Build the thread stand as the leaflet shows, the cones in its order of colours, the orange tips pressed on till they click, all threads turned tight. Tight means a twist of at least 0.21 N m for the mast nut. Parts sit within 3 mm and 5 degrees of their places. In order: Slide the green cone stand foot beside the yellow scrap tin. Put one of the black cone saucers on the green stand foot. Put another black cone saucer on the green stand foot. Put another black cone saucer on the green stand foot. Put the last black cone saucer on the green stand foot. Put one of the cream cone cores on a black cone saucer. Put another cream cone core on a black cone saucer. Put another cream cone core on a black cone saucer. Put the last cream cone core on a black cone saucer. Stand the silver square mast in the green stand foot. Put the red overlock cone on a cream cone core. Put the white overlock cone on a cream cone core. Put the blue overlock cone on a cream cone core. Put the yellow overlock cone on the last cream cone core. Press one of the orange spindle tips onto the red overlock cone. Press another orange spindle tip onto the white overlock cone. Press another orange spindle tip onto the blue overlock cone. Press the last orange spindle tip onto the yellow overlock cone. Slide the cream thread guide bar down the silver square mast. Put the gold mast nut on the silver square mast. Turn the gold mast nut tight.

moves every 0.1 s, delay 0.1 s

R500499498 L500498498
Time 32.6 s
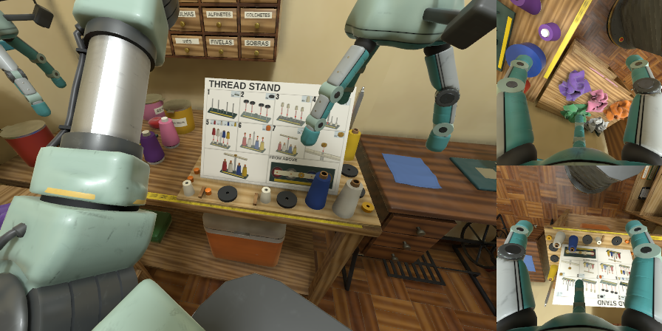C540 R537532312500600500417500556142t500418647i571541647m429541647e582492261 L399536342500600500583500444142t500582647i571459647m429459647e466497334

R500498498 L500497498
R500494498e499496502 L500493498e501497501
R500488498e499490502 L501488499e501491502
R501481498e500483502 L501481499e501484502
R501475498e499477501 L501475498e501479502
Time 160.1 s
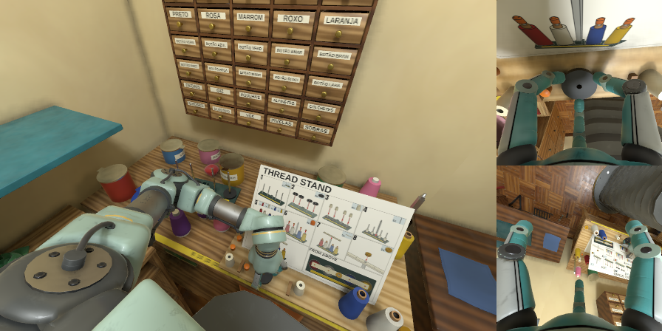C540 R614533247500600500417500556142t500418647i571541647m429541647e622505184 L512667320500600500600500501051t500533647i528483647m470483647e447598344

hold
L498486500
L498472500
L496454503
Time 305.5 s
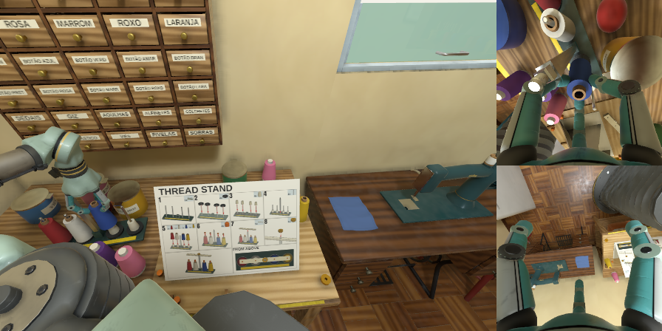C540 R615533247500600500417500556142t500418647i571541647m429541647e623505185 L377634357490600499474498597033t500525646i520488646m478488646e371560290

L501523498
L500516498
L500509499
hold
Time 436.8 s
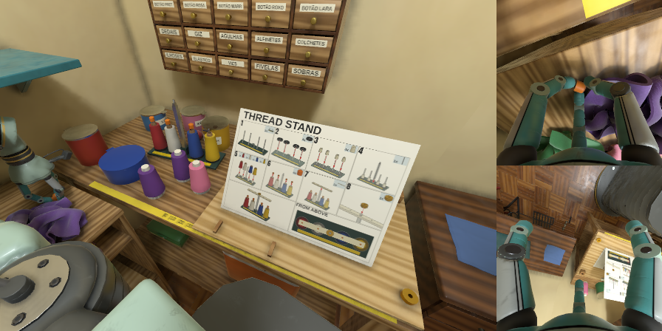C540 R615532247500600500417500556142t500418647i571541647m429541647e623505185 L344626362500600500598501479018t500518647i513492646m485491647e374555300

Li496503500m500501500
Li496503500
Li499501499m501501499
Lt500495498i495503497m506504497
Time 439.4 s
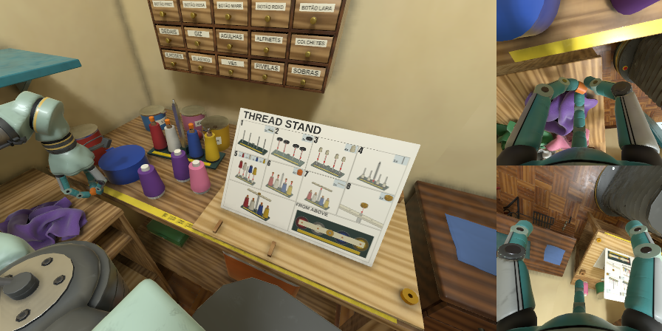C540 R615532247500600500417500556142t500418647i571541647m429541647e623505185 L390609353500600500600500491013t500517646i508495645m486492646e370551285

hold
hold
hold
hold
Li495503498
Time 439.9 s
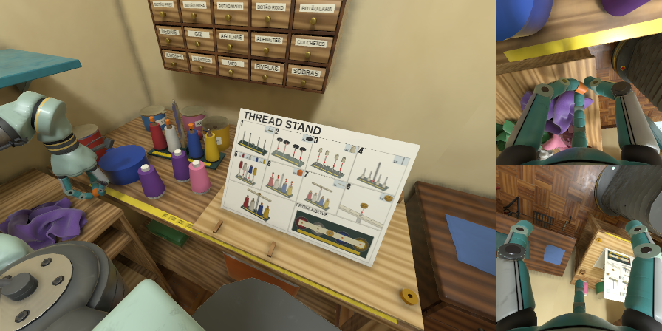C540 R615533247500600500417500556142t500418647i571541647m429541647e623505185 L391609352500600499600500492013t500517646i508495645m486492646e370551285

hold
hold
R500498498 L501497499
R500494498e500495501 L501493499e500495500
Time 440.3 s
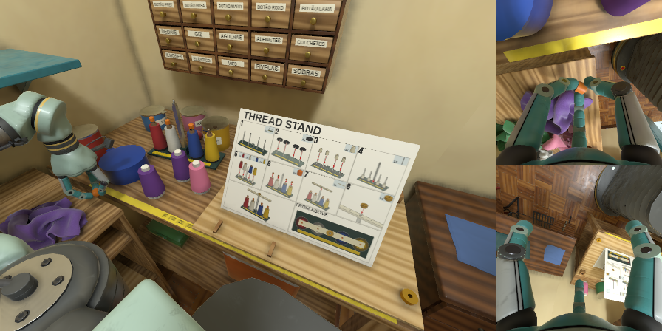C540 R615533247500600500417500556142t500418647i571541647m429541647e623505185 L391609352500600499600500492013t500517646i509495646m486492646e370551285

R500487498e500488501 L500487499e500488500
R500480499e500480501 L500479499e500480500
R500473499e499474501 L500473498e500474500
R500467498e497469501 L500467498e500471500
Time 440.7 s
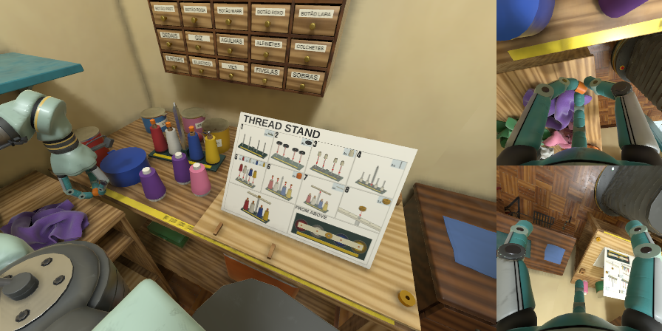C540 R615532247500600500417500556142t500418647i571541647m429541647e623506185 L391608352500600499600500491013t500517646i509495646m486492646e370552285

R500467498e498470501 L500467498e500471500
R501469498e499471501 L500469499e500472501
R501472499e500473501 L500471499e500473501
R501474499e501474501 L500473499e500474501
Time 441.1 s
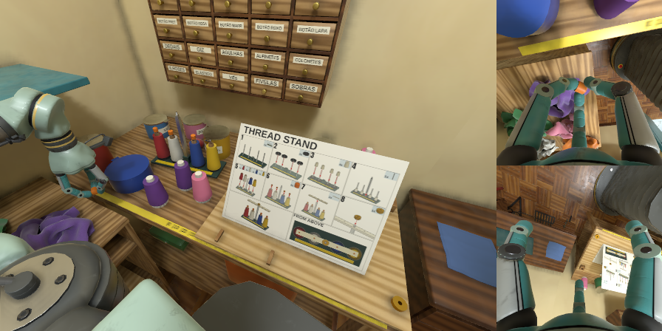C540 R615530247500600500417500556142t500418647i571541647m429541647e622505185 L391607352500600499600500491013t500517646i509495646m486492646e370552285

R500473498e501473501 L500472499e500473500
R500472498e501472500 L500471499e500472500
R500470498e500470500 L500469499e500470500
R500470498e500470501 L500469499e500470500
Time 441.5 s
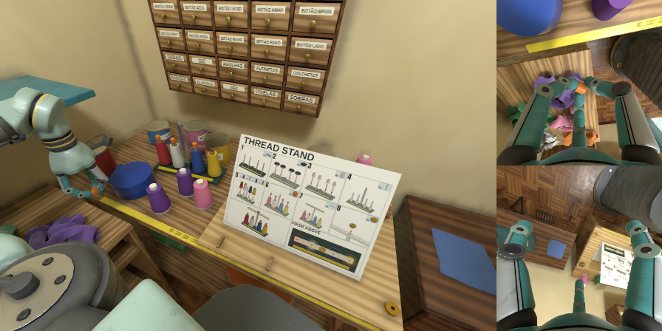C540 R615531247500600500417500556142t500418647i571541647m429541647e622505185 L391607352500600499600500491013t500517646i509495646m486492646e370552285

R500471498e501472501 L500470498e500471500
R500471498e501472501 L500470499e500472500
R500470498e500471501 L501470499e500471500
R501472498e500472501 L501471499e500472500
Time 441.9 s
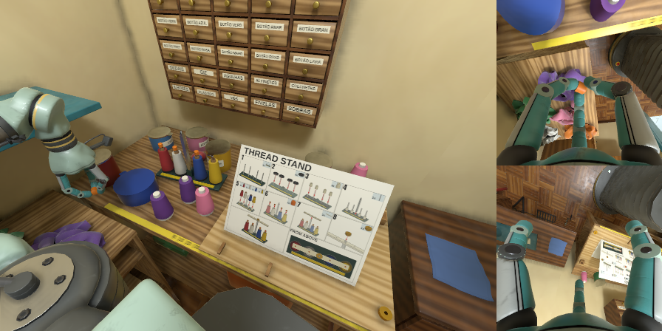C540 R615531247500600500417500556142t500418647i571541647m429541647e622505185 L391607352500600499600500491013t500517646i509495646m486492646e370552285

R501473498e500473501 L501472498e500473500
R500475498e501475501 L500474498e500475500
R500479498e503478501 L500478498e500477500
R500485498e504484501 L500485499e500482500
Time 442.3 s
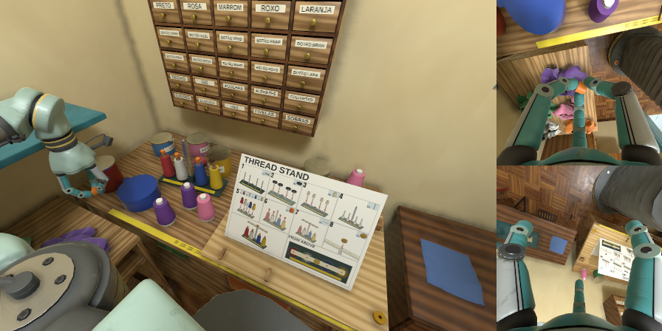C540 R615531247500600500417500556142t500418647i571541647m429541647e622505185 L391607352500600499600500491013t500517646i509495646m486492646e370552285

hold
L500496499
hold
hold
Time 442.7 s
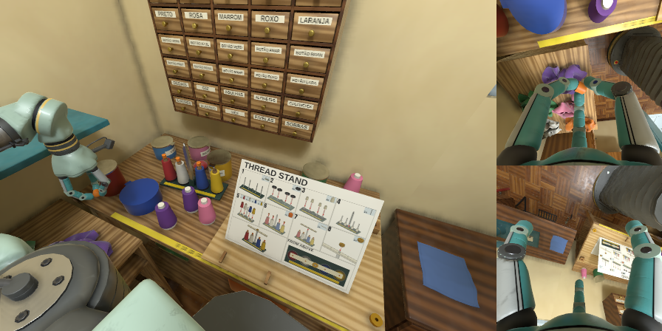C540 R615533247500600500417500556142t500418647i571541647m429541647e623505185 L391609352500600499600500492013t500517646i509495646m486492646e370551285

hold
Lt499492497
L501498498
L508496496501499500500
L517494494501498500500
L531499490501497500500
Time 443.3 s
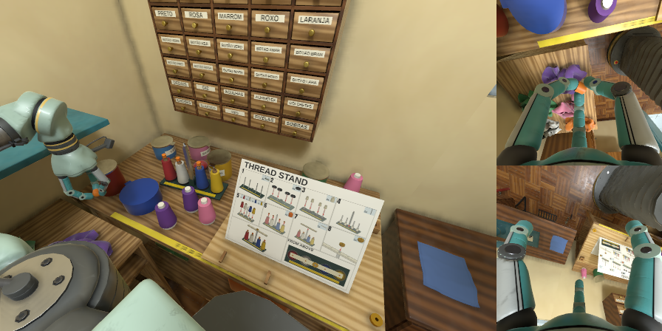C540 R615533247500600500417500556142t500418647i571541647m429541647e623505185 L392609352500600500600500492013t500517646i509495646m486492646e370551285

L544507487500496500500
L555515484500496500500e503511515
L561519483500495500500e504513520
Re500500501 L563520482500495500500e507514525
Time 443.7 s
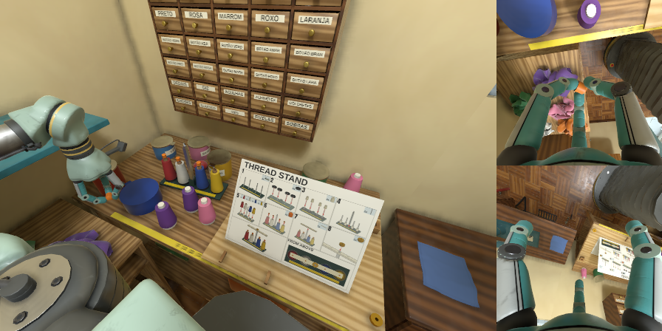C540 R615533247500600500417500556142t500418647i571541647m429541647e623505185 L404611349500600500600500496013t500517646i509495646m486491646e370553287

L564521482500495500500e510510531
L564521481500495499500e513507535
L564521481500495499500e518506541
L564521481500495499500
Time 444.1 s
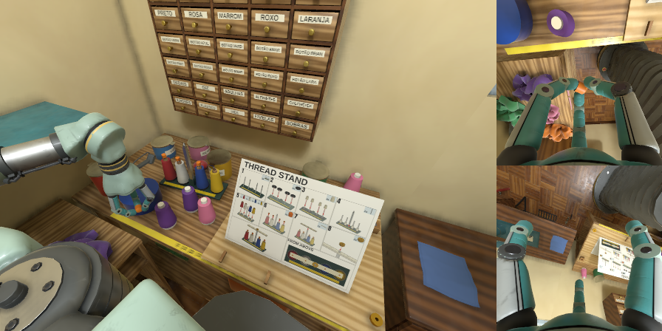C540 R615532247500600500417500556142t500418647i571541647m429541647e623505185 L425618343499600500600501501013t500517646i509495646m486491646e373556296

L564521481500495499500
L564521481500495499500
L563522481500495499500
L563522481500495500500
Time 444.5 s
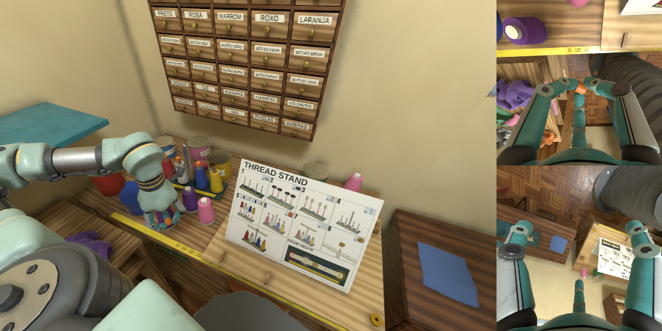C540 R615533247500600500417500556142t500418647i571541647m429541647e623505185 L446626338500600500600500506013t500517646i509495646m486491646e381557313

L564522481500495500500
L564522481500495499500
L564522481500495499500
L564522481500495499500e576513550
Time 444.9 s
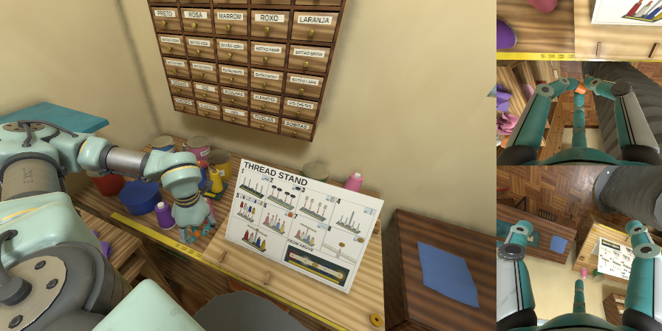C540 R615533247500600500417500556142t500418647i571541647m429541647e623505185 L466633332499600500599501512013t500517646i509495646m486491646e399558333

L564521481500495499500e580516543
L564521481500495499500e580520535
L564521481500495499500
L564522481500495499500
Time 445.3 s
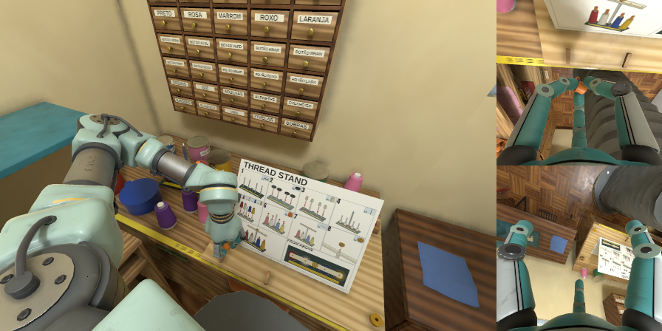C540 R614533247500600500417500556142t500418647i571541647m429541647e623505184 L487641327499600500599501517013t500517646i509495646m486491646e423563348

L563522482500495500500
L563522482500495500500
L563522482500495499500
L563522482501496499500
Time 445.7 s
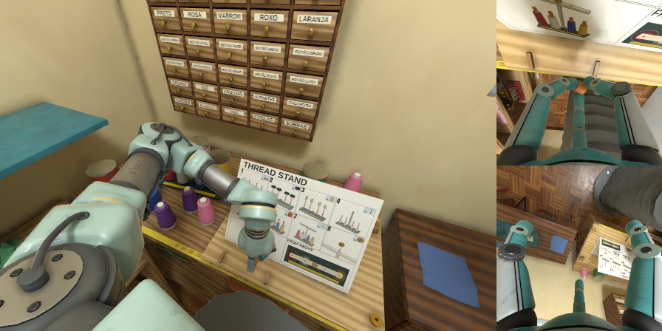C540 R614533247500600500417500556142t500418647i571541647m429541647e622505184 L508648321499600500597501523013t500517646i509495646m486491646e449571353

L563522482501496499500
L558521483500496499500
L551521485500496499500
L535522489500497499500
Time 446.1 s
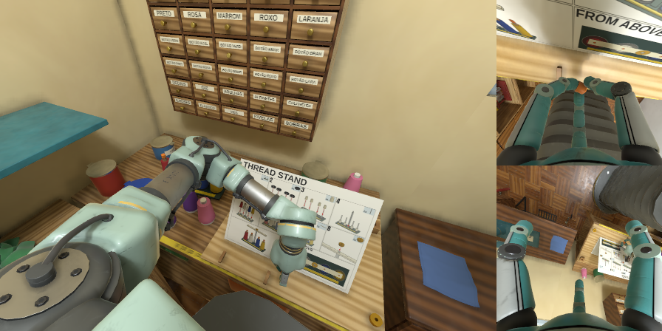C540 R614533247500600500417500556142t500418647i571541647m429541647e622505184 L528656316499600500596501527013t500517646i509495646m486491646e471580351

L519522494
L507517497
L501509499500499499500
hold
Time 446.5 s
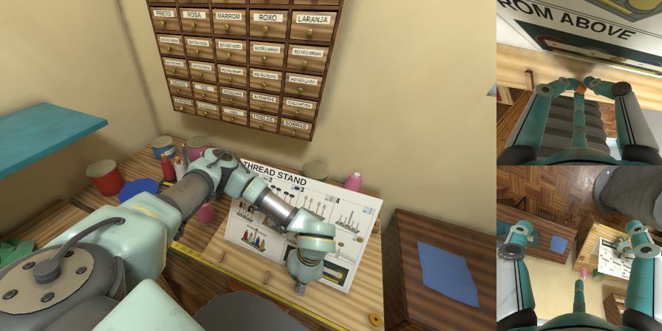C540 R614533247500600500417500556142t500418647i571541647m429541647e622505184 L537663313499600500595501530013t500517646i509495646m486491646e479586347

Lt499492496i494502497m507507496
hold
hold
hold
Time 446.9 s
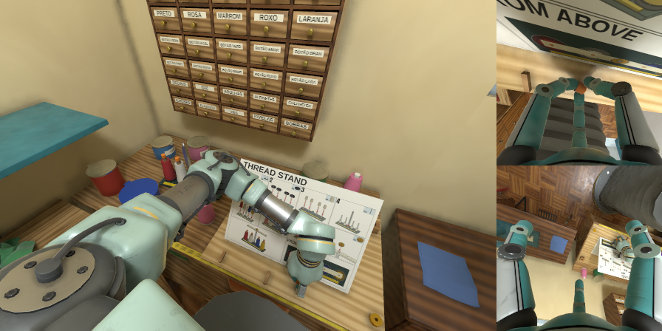C540 R614533247500600500417500556142t500418647i571541647m429541647e622505184 L538664313500600500595500531013t500516646i509494646m485491646e480587347

hold
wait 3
L498499501
hold
hold
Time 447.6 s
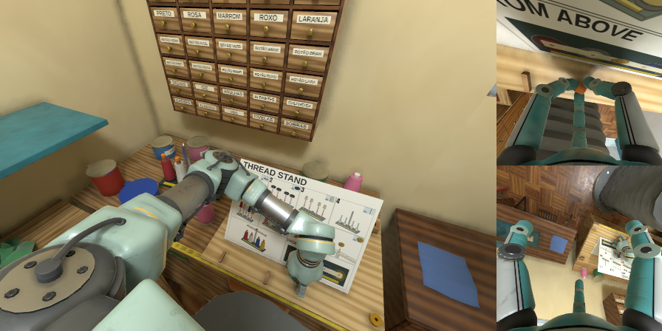C540 R614533247500600500417500556142t500418647i571541647m429541647e622505184 L538664313500600500595500531013t500516646i508494646m485491646e479587347

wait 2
L498500499
L498503499
L498505498
L498506498
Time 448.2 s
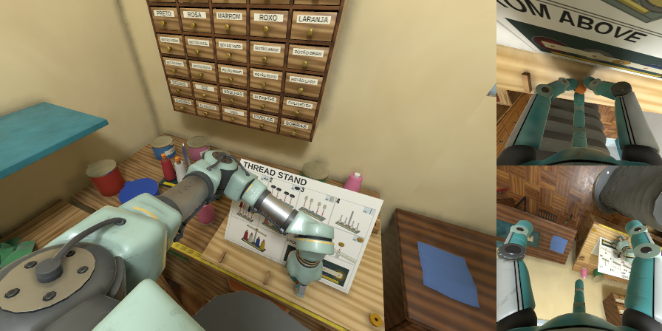C540 R614533247500600500417500556142t500418647i571541647m429541647e622505184 L538665313500600500595500531013t500516646i508494646m485491646e479587347

L498506498
L498507498
L498505498
hold
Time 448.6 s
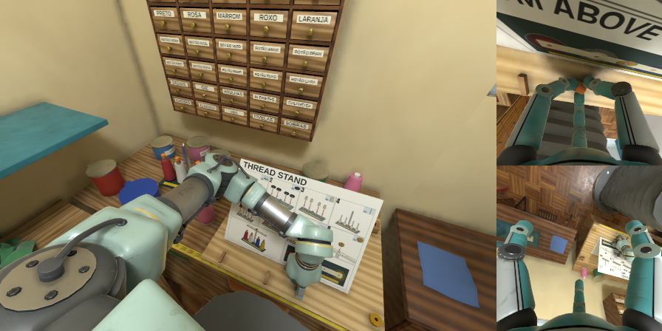C540 R614533247500600500417500556142t500418647i571541647m429541647e622505184 L537667313500600500595500531013t500516646i508494646m485491646e479588346

hold
L499499500
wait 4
Lt499493497i496504497m508506496
Lt499495498i497503498m505504498
Lt500499499i499501499m502501499
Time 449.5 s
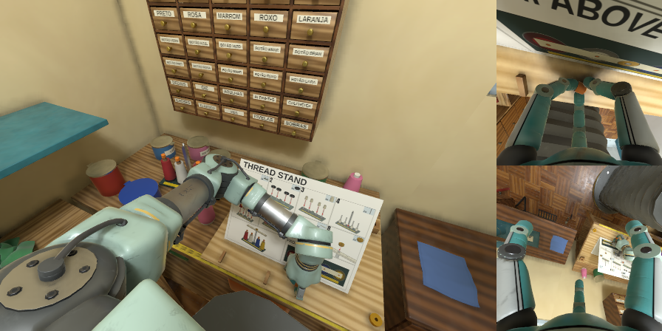C540 R614533247500600500417500556142t500418647i571541647m429541647e622505184 L537668313500600500595500531013t500516646i508494646m485491646e479589346

Lt500501500i500499500m499500500
Lt500502500i502498500m498499500
Lt500503500i503498500m497499500
Lt500505500i505497500m496498500
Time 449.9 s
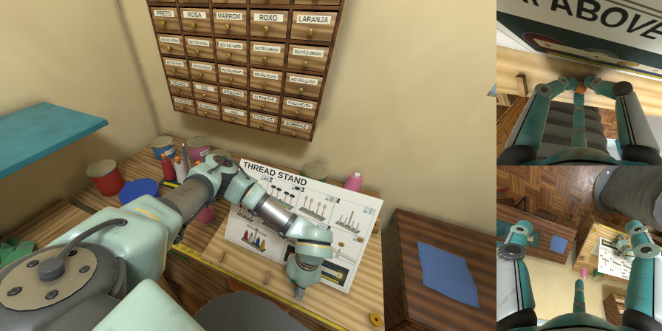C540 R614533247500600500417500556142t500418647i571541647m429541647e622505184 L537668313500600500595500531016t500518646i510494646m484490646e479589346

Lt500510500i511494500m491496500
Lt500509500
Lt500508501i508496501m495497501
Lt500503501
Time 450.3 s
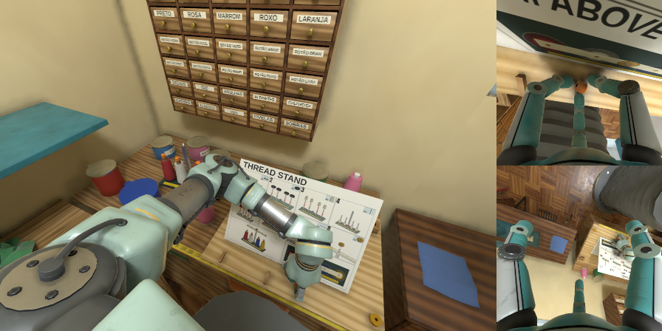C540 R614533247500600500417500556142t500418647i571541647m429541647e622505184 L537668313500600500595500531033t500526646i518489646m478487646e479589346

Lt500499501m500500501
Lt500497499i498502499m503502499
Lt500493498i493504497m508505497
Lt500492497i492505496m509505496
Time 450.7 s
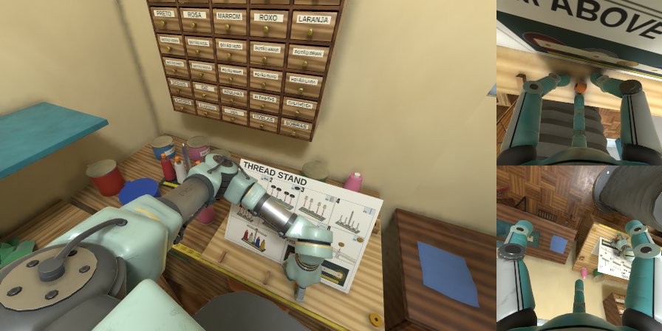C540 R614533247500600500417500556142t500418647i571541647m429541647e622505184 L538668313500600500595500531037t500528647i521488646m477487646e479589346

Lt500500501i503498501m498499501
hold
hold
L499495500t500503501
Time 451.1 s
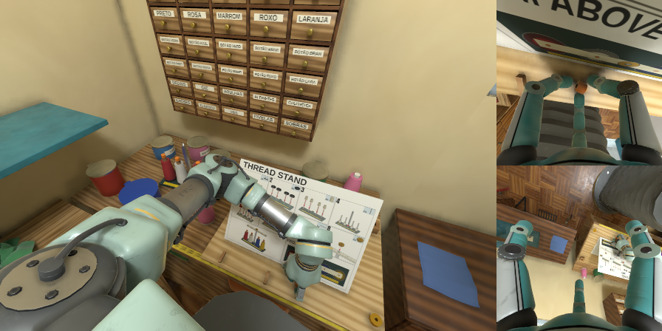C540 R614533247500600500417500556142t500418647i571541647m429541647e622505184 L537668313500600500595500531029t500524646i519489645m480489645e479589346

L499489500
L499484500
L498480499i501500500
L498483499
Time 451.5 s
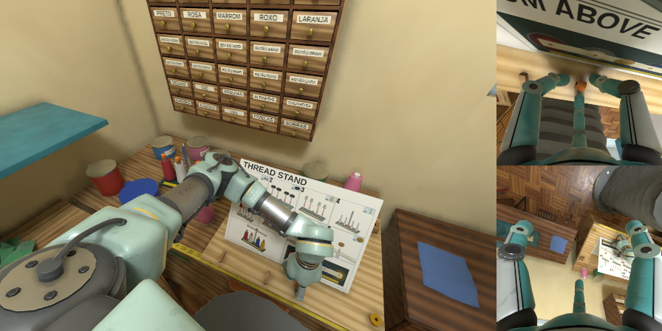C540 R614533247500600500417500556142t500418647i571541647m429541647e622505184 L538665313500600500595500531035t500526647i522487646m478487646e479587347

L498488499
hold
hold
hold
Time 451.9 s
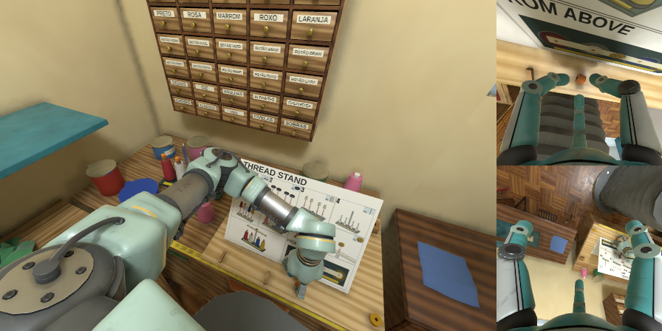C540 R614533247500600500417500556142t500418647i571541647m429541647e622505184 L537661313500600500595500531036t500526647i522487646m478487646e479585348

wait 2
L499492499503500503500
L500485499505500506500
L501478499509501510500
L501475499512500513500
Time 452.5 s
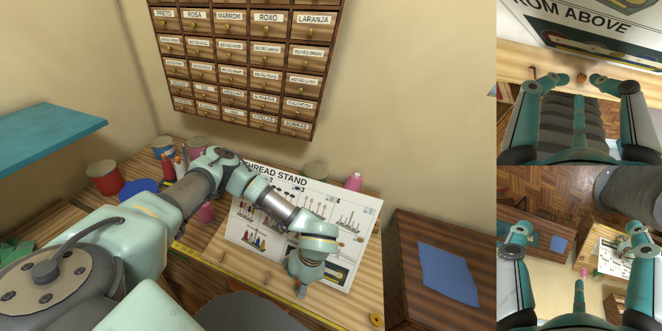C540 R614532247500600500417500556142t500418647i571541647m429541647e622505184 L537660312498600502595502531036t500526647i523487646m478487646e482583348

L502474498515500516500
L503476497516500517500
L503488496517500518500
L502501497517500518500
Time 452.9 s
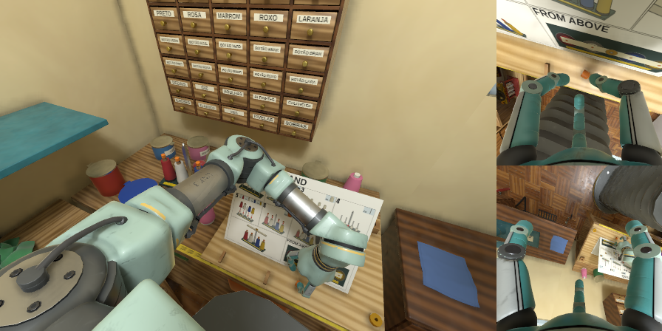C540 R614533247500600500417500556142t500418647i571541647m429541647e622505184 L538651312479596519594514532036t500526647i523487646m478487646e501572343

L501512498516500517500
L500517498514500516500
L499517499511500512500
L499515499507500508500
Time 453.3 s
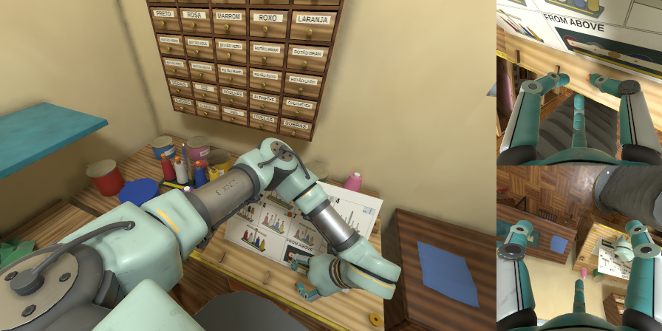C540 R614533247500600500417500556142t500418647i571541647m429541647e622505185 L538654312463587533590525535036t500526647i523487646m478487646e513571335

L499510500504500504500
hold
hold
hold
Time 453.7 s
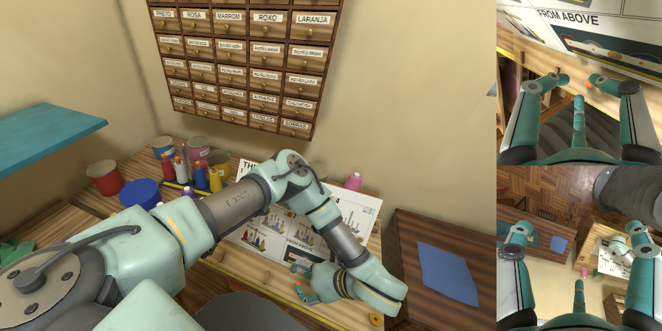C540 R614533247500600500417500556142t500418647i571541647m429541647e622505185 L538658312457582539588529536036t500526647i523487646m478487646e518574330

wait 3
L499500499
L499502499
L499505499
L499506499
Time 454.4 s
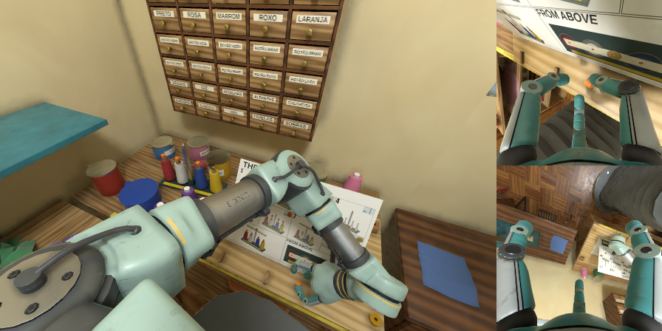C540 R614533247500600500417500556142t500418647i571541647m429541647e622505185 L538658312457582539588529537036t500526647i523487646m478487646e518574330

L499506499500500499500
L499506499
L499506499
L499507499
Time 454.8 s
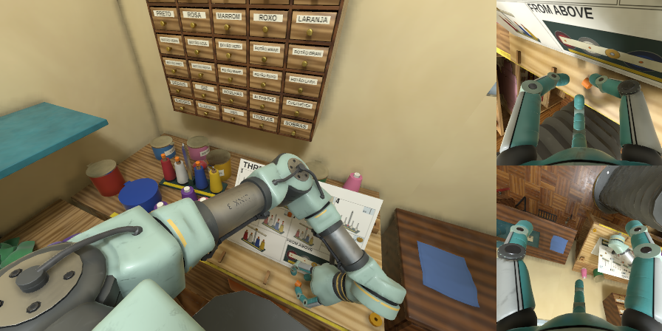C540 R614533247500600500417500556142t500418647i571541647m429541647e622505185 L538661312457582539588529537036t500526647i523487646m478487646e518576329

L499507499
L499507500
L499506500
L499506500
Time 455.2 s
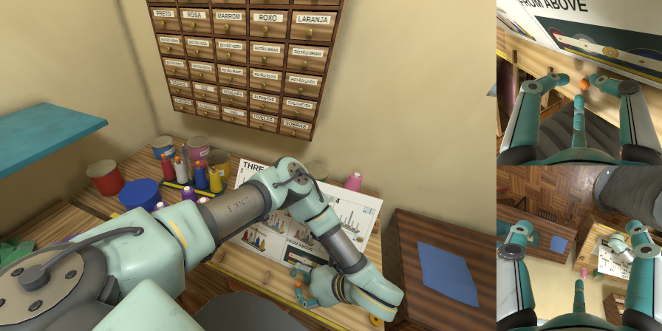C540 R614533247500600500417500556142t500418647i571541647m429541647e622505185 L538663312457582539589529537036t500526647i523487646m478487646e518578328

L499506499
L498506500
L498506500
hold
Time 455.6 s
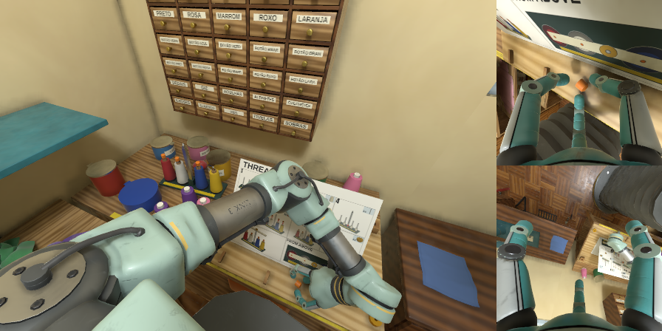C540 R614533247500600500417500556142t500418647i571541647m429541647e622505185 L538666312457582539589529537036t500526647i523487646m478487646e518580328

L498498499
hold
hold
hold
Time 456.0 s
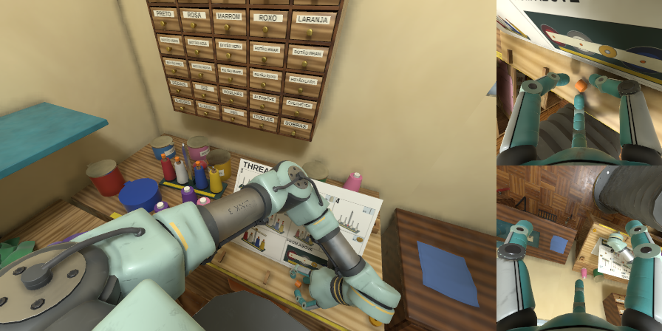C540 R614533247500600500417500556142t500418647i571541647m429541647e622505185 L538666312458582539589528537036t500526647i523487646m478487646e518580328

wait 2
Lt500495500i496502500m504502500
hold
Lt500495500i496502500m504502500
Lt500495500i496502500m504502500
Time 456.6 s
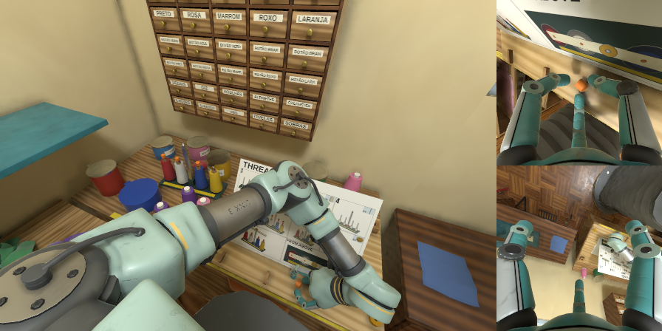C540 R614533247500600500417500556142t500418647i571541647m429541647e622505185 L538666312458582539589529537030t500523647i520488647m480488647e518580328

Lt500495500i496502500m504502500
Lt500495500i496502500m504503500
Lt500495500i496503500m504503500
Lt500499500i496503500m500501500
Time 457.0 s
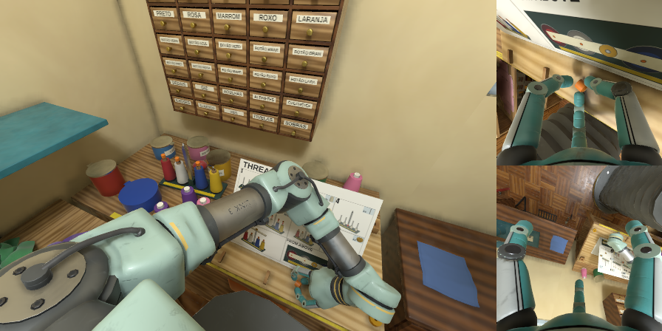C540 R614533247500600500417500556142t500418647i571541647m429541647e622505185 L538666312458582539589529537021t500517647i516491647m484490647e518580328

Li496503500
Lt500501499i495502500m500500499
Li495502500
Li495502500
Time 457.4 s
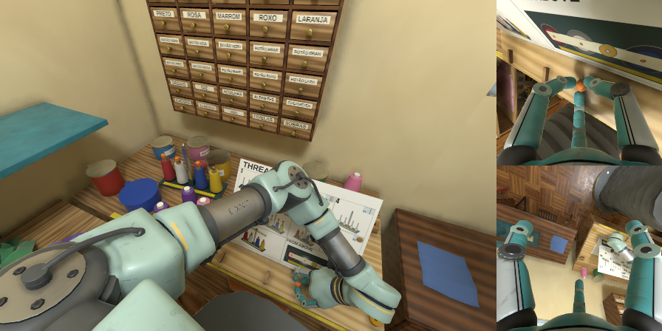C540 R614533247500600500417500556142t500418647i571541647m429541647e622505185 L538666312458582539589529537017t500517647i512494647m484490647e518580328

Lt500499499i498501499m502501499
Lt500496499i496503497m505503498
hold
hold
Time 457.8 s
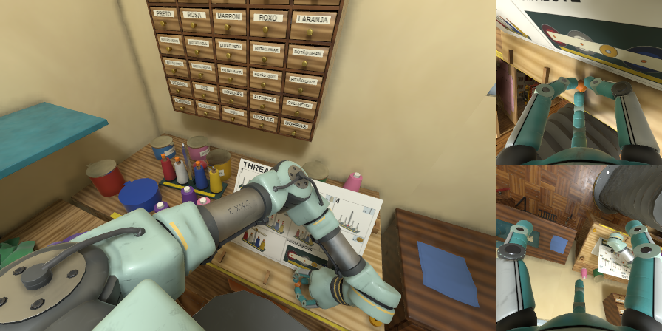C540 R614533247500600500417500556142t500418647i571541647m429541647e622505185 L538666312458582539589529537015t500517646i509494647m484491646e518580328

L498498500499500498500t500497499m504503498
L498496500497500496500i498500499
L497495501495500494500
L496493502493500493500m504504498
